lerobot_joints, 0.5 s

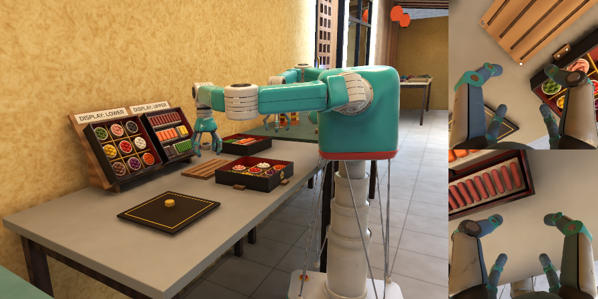R joints 77 79 -71 137 93 -83 -111, 327 -268 893, 0 -1 -100, -99 -10 0, 80, tips 0 -47 123, 47 0 123, 0 46 123, -46 0 123. L joints 80 49 -66 88 -92 93 -49, 520 208 895, 0 0 -100, -23 -97 0, 82, tips 0 48 123, 47 0 123, 0 -47 123, -47 0 123. Torso joints 372. Base. Camera 111 1310 1188, 29 -93 -24, -96 -29 -4
{"right_j1.pos": 77.0, "right_j2.pos": 78.6, "right_j3.pos": -70.6, "right_j4.pos": 136.9, "right_j5.pos": 93.1, "right_j6.pos": -82.9, "right_j7.pos": -110.9, "right_grip.pos": 63, "right_thumb_x.pos": 0.0, "right_thumb_y.pos": -46.7, "right_thumb_z.pos": 123.1, "right_index_x.pos": 47.0, "right_index_y.pos": 0.0, "right_index_z.pos": 123.3, "right_middle_x.pos": 0.0, "right_middle_y.pos": 46.3, "right_middle_z.pos": 123.0, "right_ring_x.pos": -46.4, "right_ring_y.pos": 0.0, "right_ring_z.pos": 123.0, "left_j1.pos": 79.9, "left_j2.pos": 49.0, "left_j3.pos": -65.6, "left_j4.pos": 87.9, "left_j5.pos": -92.0, "left_j6.pos": 92.9, "left_j7.pos": -49.0, "left_grip.pos": 65, "left_thumb_x.pos": 0.0, "left_thumb_y.pos": 47.8, "left_thumb_z.pos": 123.5, "left_index_x.pos": 47.0, "left_index_y.pos": 0.0, "left_index_z.pos": 123.3, "left_middle_x.pos": 0.0, "left_middle_y.pos": -47.1, "left_middle_z.pos": 123.1, "left_ring_x.pos": -47.4, "left_ring_y.pos": 0.0, "left_ring_z.pos": 123.2, "t1.pos": 372.1, "forward.pos": 0.0, "left.pos": 0.0, "turn_left.pos": 0.0}

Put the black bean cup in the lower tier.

{"right_j1.pos": 77.0, "right_j2.pos": 78.7, "right_j3.pos": -70.6, "right_j4.pos": 136.9, "right_j5.pos": 93.0, "right_j6.pos": -82.8, "right_j7.pos": -110.9, "right_grip.pos": 63, "right_thumb_x.pos": 0.0, "right_thumb_y.pos": -47.0, "right_thumb_z.pos": 123.1, "right_index_x.pos": 46.8, "right_index_y.pos": 0.0, "right_index_z.pos": 123.3, "right_middle_x.pos": 0.0, "right_middle_y.pos": 46.6, "right_middle_z.pos": 123.0, "right_ring_x.pos": -45.8, "right_ring_y.pos": 0.0, "right_ring_z.pos": 123.1, "left_j1.pos": 79.9, "left_j2.pos": 49.0, "left_j3.pos": -65.6, "left_j4.pos": 87.8, "left_j5.pos": -92.0, "left_j6.pos": 93.0, "left_j7.pos": -49.0, "left_grip.pos": 65, "left_thumb_x.pos": 0.0, "left_thumb_y.pos": 48.0, "left_thumb_z.pos": 123.5, "left_index_x.pos": 47.0, "left_index_y.pos": 0.0, "left_index_z.pos": 123.3, "left_middle_x.pos": 0.0, "left_middle_y.pos": -47.5, "left_middle_z.pos": 123.1, "left_ring_x.pos": -47.0, "left_ring_y.pos": 0.0, "left_ring_z.pos": 123.2, "t1.pos": 372.1, "forward.pos": 15.9, "left.pos": -9.2, "turn_left.pos": 15.0}
